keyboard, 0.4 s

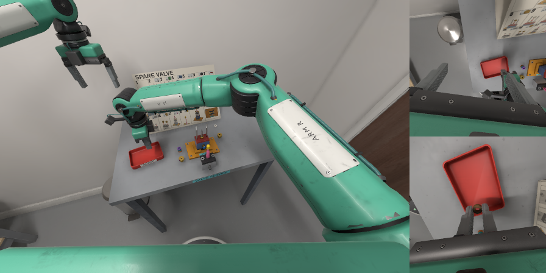R -240 448 383, 0 100 0, -31 0 95, 17. L -383 227 484, 0 100 0, 100 0 1, 110. Camera 529, 0 72 69, 100 0 0

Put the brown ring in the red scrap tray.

R> a5 f17 s1 x5 L> d1
